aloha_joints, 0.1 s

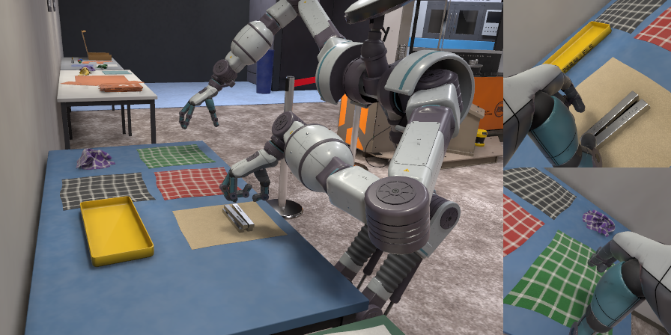R joints 34 127 -54 112 -6 10 117, 464 -691 990, 0 0 -100, 100 0 0, 119, tips 21 -14 152, 30 130 154, 6 130 155. L joints 89 42 -80 139 34 -92 79, 526 20 927, 0 -1 -100, -98 20 -1, 25, tips 24 -27 133, 25 -89 135, 9 -54 93. Torso joints 454. Base. Camera 957 1088 1433, -36 -87 -33, -93 37 4
[1.557, 0.735, -1.404, 2.421, 0.589, -1.599, 1.371, 0.21, 0.024, -0.027, 0.133, 0.025, -0.089, 0.135, 0.009, -0.054, 0.093, 0.586, 2.225, -0.938, 1.954, -0.098, 0.178, 2.038, 1.00, 0.021, -0.014, 0.152, 0.030, 0.130, 0.154, 0.006, 0.130, 0.155, 0.454, 0.000, 0.000, 0.000]

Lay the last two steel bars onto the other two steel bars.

[1.577, 0.742, -1.407, 2.392, 0.604, -1.567, 1.357, 0.20, 0.024, -0.028, 0.133, 0.024, -0.089, 0.135, 0.009, -0.054, 0.093, 0.588, 2.226, -0.938, 1.954, -0.098, 0.179, 2.038, 1.00, 0.021, -0.014, 0.152, 0.030, 0.130, 0.154, 0.006, 0.130, 0.155, 0.454, -0.014, -0.002, 0.000]
